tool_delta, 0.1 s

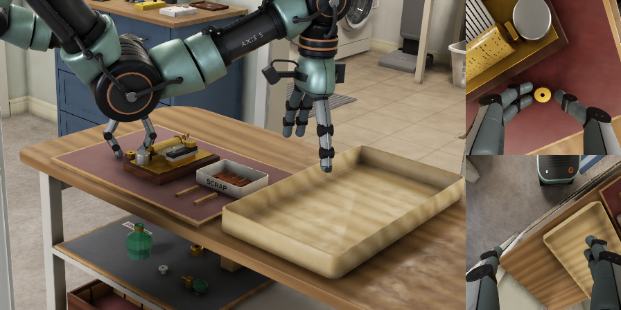R 138 436 1148, 0 100 0, -26 -1 96, 126, tips 0 -75 146, 12 74 147, -12 74 147. L -210 667 1671, 0 100 0, -96 0 -26, 34, tips 0 26 145, 12 -25 147, -12 -25 146. Base. Camera 693, 1 37 93, 100 -4 0

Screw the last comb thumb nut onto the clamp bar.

L500500501500500500494t500495500i500505500m500505500 B500500500
